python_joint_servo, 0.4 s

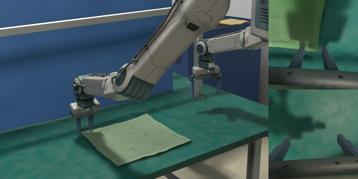R joints 52 -24 19 -15 -74 23, 692 64 90, 0 0 -100, 0 100 0, 110. L joints 22 33 51 32 -64 -3, 592 616 30, 23 8 -97, -31 95 0, 40. Torso joints 887. Camera -845 649 671, 93 -16 -32, -18 -98 -4
right.servo_j([0.901, -0.411, 0.338, -0.262, -1.289, 0.403])
right.gripper.move(0.110)
left.servo_j([0.384, 0.579, 0.882, 0.556, -1.113, -0.048])
left.gripper.move(0.040)
torso.move(0.887)

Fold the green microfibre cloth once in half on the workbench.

right.servo_j([0.912, -0.410, 0.316, -0.258, -1.279, 0.408])
left.servo_j([0.416, 0.552, 0.802, 0.536, -1.070, -0.079])
left.gripper.move(0.010)
